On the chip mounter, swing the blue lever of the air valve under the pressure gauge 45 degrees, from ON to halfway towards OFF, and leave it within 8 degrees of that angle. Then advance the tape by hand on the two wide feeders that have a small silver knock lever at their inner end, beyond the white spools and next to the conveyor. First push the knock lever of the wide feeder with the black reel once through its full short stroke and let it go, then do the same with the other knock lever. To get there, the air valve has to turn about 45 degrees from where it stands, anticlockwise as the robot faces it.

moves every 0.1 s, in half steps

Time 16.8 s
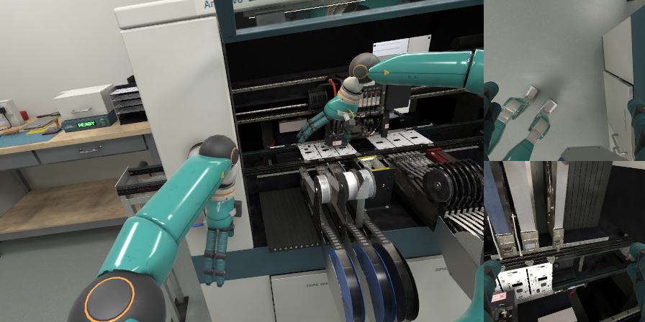C528 R555595444465589528406468486126t500425645i512574647m488574647e630549377 L479616361488599491516511598126t500575646i512426647m488426647e463568296

done
